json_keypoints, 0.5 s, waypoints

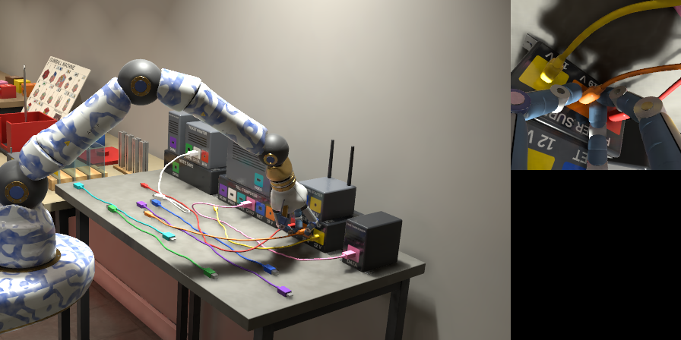R 659 -232 43, 48 8 -87, -20 98 -2, 10, tips 0 -24 143, 8 4 147, -4 5 141. Base. Camera -424 -1419 653, 59 75 -28, 80 -60 6
{"arm": {"points": [601.3, -242.4, 147.2, 662.3, -246.8, 42.9, 656.3, -217.7, 42.4], "thumb": [0.0, -23.7, 142.9], "index": [7.8, 4.5, 146.5], "middle": [-3.5, 4.7, 141.3]}, "base": [0.0, 0.0, 0.000]}

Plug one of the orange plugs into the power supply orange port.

{"arm": {"points": [604.9, -241.4, 148.6, 666.7, -252.9, 44.2, 658.3, -210.9, 43.4], "thumb": [0.0, -41.5, 150.0], "index": [2.6, 0.9, 143.4], "middle": [-6.4, -13.9, 140.9]}}
